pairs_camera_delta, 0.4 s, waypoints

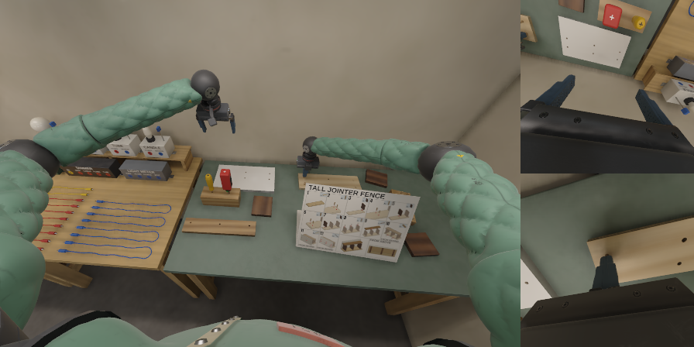R 250 5 1099, 0 68 74, 100 5 -5, 0. L -169 -180 798, 2 47 88, -100 -5 4, 110. Base. Camera 860, 0 -68 -74

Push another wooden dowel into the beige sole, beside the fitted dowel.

R: position x=+26 y=-12 z=-11 rotation rx=+0.7 ry=-3.1 rz=-2.4 grip=+10 | L: position x=+0 y=-2 z=+5 rotation rx=-0.2 ry=+0.0 rz=+0.0 | base forward=+0 left=+0 turn_left=+0.0
